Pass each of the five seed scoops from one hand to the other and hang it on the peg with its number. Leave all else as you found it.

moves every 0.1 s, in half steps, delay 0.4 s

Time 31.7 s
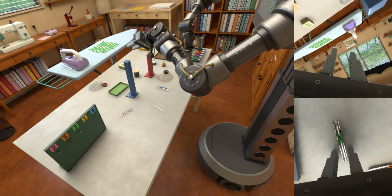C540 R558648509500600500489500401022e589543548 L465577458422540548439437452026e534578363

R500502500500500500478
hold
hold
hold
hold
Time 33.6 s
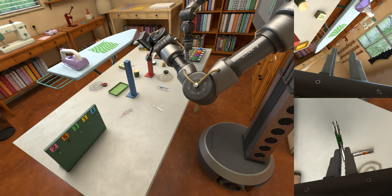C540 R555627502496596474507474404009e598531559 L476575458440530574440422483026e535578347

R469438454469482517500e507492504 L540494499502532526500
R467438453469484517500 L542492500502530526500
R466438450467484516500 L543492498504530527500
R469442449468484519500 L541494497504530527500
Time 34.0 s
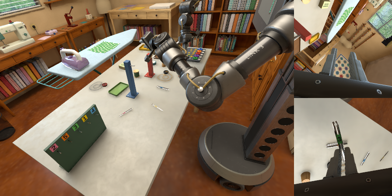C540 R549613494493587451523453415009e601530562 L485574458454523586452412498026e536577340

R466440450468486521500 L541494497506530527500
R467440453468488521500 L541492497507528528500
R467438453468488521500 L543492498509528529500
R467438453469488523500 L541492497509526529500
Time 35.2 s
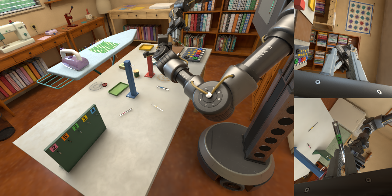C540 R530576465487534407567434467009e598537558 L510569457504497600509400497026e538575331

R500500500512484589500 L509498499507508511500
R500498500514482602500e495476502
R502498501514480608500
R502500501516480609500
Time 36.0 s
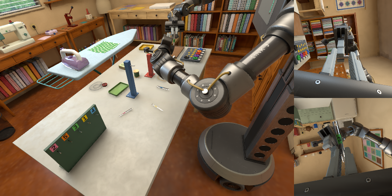C540 R528569462487517402598515490009e597538557 L518568456525486596530407479026e537574333

R501500498515480611500
R503500499513480604500e489476494
R502500501512484589500
R500500500508488568500
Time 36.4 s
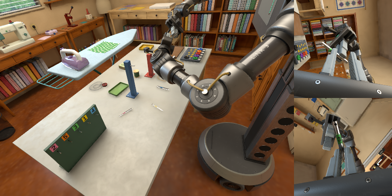C540 R528569462487518403559581507009e595533557 L518568456525486596530407479026e536574333

R500500500506494538500
R500498500502498513500
L502498501
hold
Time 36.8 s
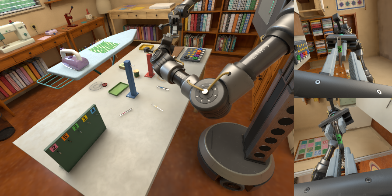C540 R528569462487518403487597520009e593528556 L518568456525486596530407479026e536574333

B500500501
B499500506
B496500516
L501500498 B494500527
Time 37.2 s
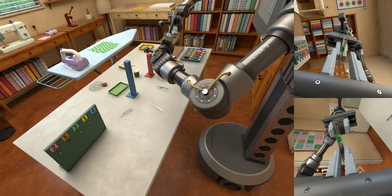C540 R528569462487518403470593521009e593527556 L518568456525486596530407479026e536574333

R502498494 L502500494 B492500537
B489500547
R499500496 L499500496 B487499556
B486499564
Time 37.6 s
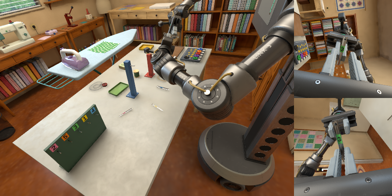C540 R527570460488518402470593520009e591527555 L518568453523486596530407480026e539574331

R501500498500498500500 B484499569
R501500498 L501498498 B483499574
L503498499 B482499578
B482499580
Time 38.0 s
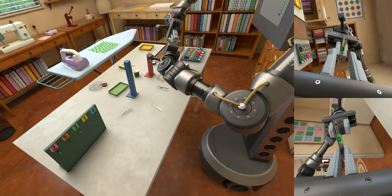C540 R527570442501518402468593516009e577527545 L518568434510486599533407484026e555574316

B481499582
B481499582
B482499580
B483499577
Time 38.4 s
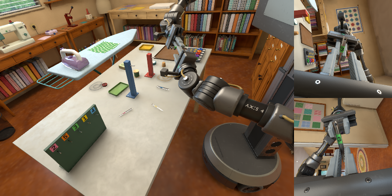C540 R531570413524518404465593509009e558527524 L524568404489486598535407491026e586574296

B484499572
B485499566
B486499559
B488499550
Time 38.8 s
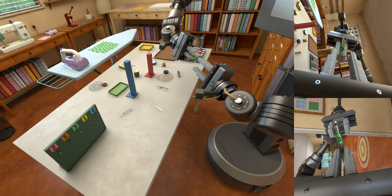C540 R545569380548518414464593499009e540527491 L541568369463486592536407501026e633574281

B491499540
R497500503 L497500503 B493500530
B495500519
R497500503 L497500503 B498500509
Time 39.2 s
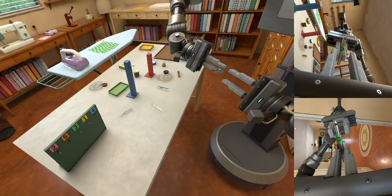C540 R560570360563518425465593492009e534527469 L558568348446486583536407508026e664574279

R499500504500502500500 L499500504 B505500502
B516500500
R496502501500500500500 B529500500
R491504495 B540500500
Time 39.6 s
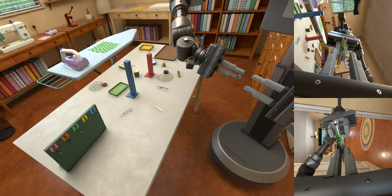C540 R567569353569518430465593490009e533527462 L566568341440486579535407511026e674574280

B550500500
B558500500
B563500501
B564500501
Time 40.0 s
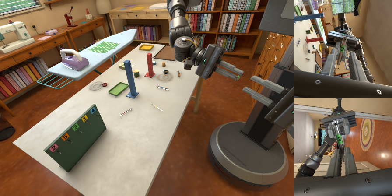C540 R563569350569518429465593489009e528527459 L562567339440486578535407511026e669574277

B562500501
B557500501
B550500501
B538500500
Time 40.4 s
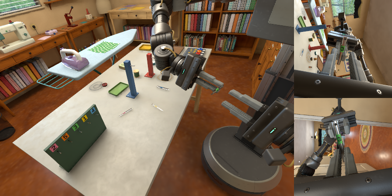C540 R539569335569518430465593489009e502527442 L538568324439486578535407511026e643574261

B526500500
B513500500
B505500495
B506500483
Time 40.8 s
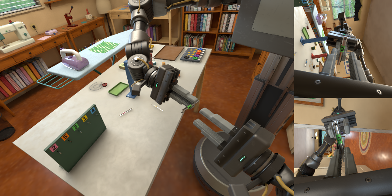C540 R521570324569518430465593490009e487527433 L520568312439486578535407511026e629574252

B510499467
L491502501 B515499453
R490504503 B519499442
R494502504 L494502504 B523498434
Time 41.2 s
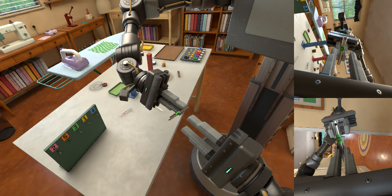C540 R514569321568518429465593490009e481527432 L514568309440486579535407510026e619574248

B524498428
B524498428
R501498503 B523498433
B521498438
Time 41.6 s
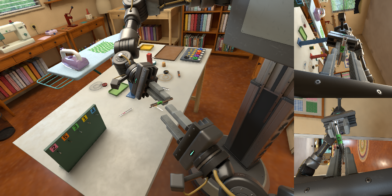C540 R499570335557518420464593495009e483527451 L496568323452486587536407505026e589574247

B518499448
R503500499 B513499462
R506498496 B508499474
hold
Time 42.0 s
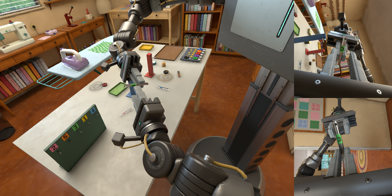C540 R482569358539518410464593503009e490527475 L477568348472486595536407498026e552574253

R504498495 L504496493
hold
R501500498 L501500498
hold
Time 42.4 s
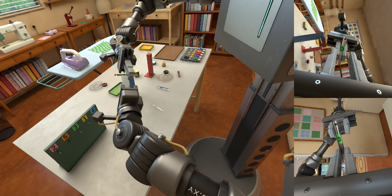C540 R475570371530518406464593506009e494527483 L469568361481486597536407494026e538574257

hold
hold
hold
hold
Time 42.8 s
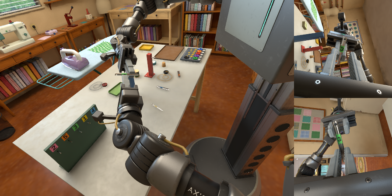C540 R476570370530518406464593506009e494527483 L470568359481486597536407494026e539574257

hold
L499500504500500500496
L496498518498500499500
L493496532496498499500
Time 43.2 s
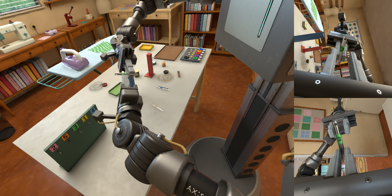C540 R476569370530518406464593506009e494527483 L470568360481486597536407494026e539574257

L493494538
L494494536498498499500
L494496525
L496498518498500499500
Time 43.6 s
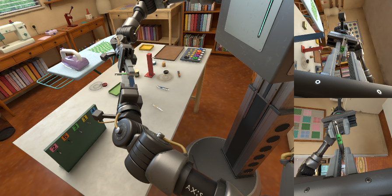C540 R476570370530518406464593506009e494527483 L469568362481487597536407495022e537574259

hold
hold
hold
L500498500500500500478
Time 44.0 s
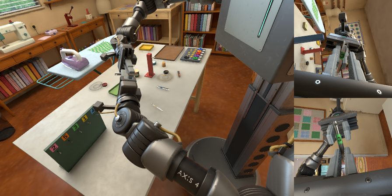C540 R476570370530518406464593506009e494527483 L468567369480489597535406496022e534575263

hold
hold
L502500501
hold
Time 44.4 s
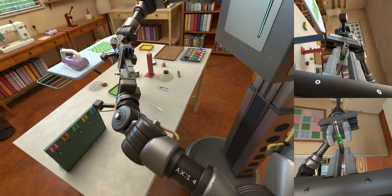C540 R476570370530518406464593506009e494527483 L467567369480489597535406497022e534575263

hold
hold
hold
R500500500500500500517
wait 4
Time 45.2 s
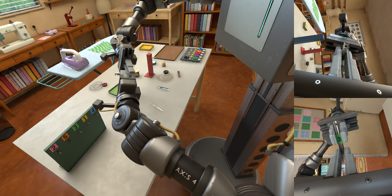C540 R476570370530518406464593506009e494527483 L467567369480489597535406497009e534575263

hold
R500498506 L500502494
R497498520 L499504485
R500502536508502496500 L496512473497496508500
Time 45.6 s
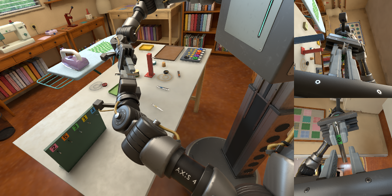C540 R476570370530518406464593506026e494527483 L468567369480489597535406497009e534575263

R508510551522504491500 L490520467492488518500
R517516563532506488500 L482528460489482526500
R527522570534506486500 L475536456488480530500
R534528573534508486503 L469542456486480529500
R536534574536510487500 L466544457484480528500
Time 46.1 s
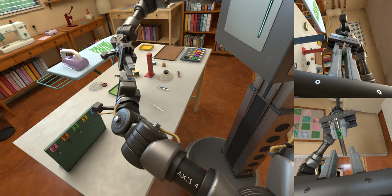C540 R476570375530521407466593510026e496524488 L467569365478490597539408499009e536574260

R539536572536510487500 L465544459484480528500
R541536571535510489500e531474538 L465544459484482528500
R541538571535512489500e534484543 L465544459482482528500
R541542571535514489500e532494536 L465546459480482527500
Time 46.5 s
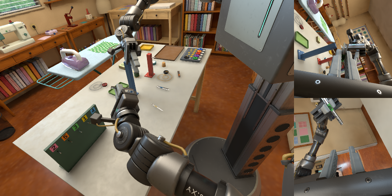C540 R480574388528538412475592532026e501516495 L462575357468493595554417512009e539574257

R539544570533514490500e530494531 L465546461480482527500
R536546569533516490500e528506529 L465546461480482527500
R536552567535518491500e525512525 L465546461478482526500
R535558565534518493500e519510519 L465546461476482526500
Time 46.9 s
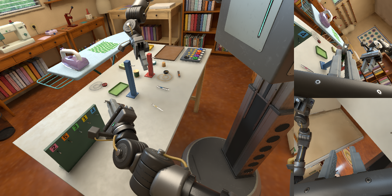C540 R490583405524559423488580559029e509511506 L454586347455497589568434532009e542575255

R526544549527514494500e509502510 L465544461477484524500
R513522523e502498501 L465544459477484524500
R502506505 L467542459475484523500
L472536463475484523500
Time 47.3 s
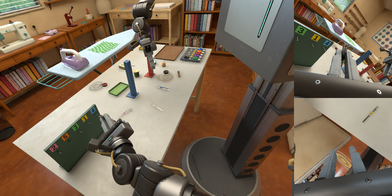C540 R497592418520573435500566575029e514512511 L447594340446500584574452547009e542576256

L478528471473484523500
L484522480471484522500
L489512488480488516500
L496504494491494508500
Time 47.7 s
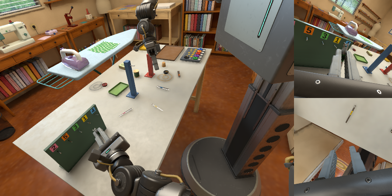C540 R500598425518580443507557582029e515512512 L439604330435504576574478564009e542577257

hold
hold
hold
R505516510513508498500e496510499 L475524530495486496500
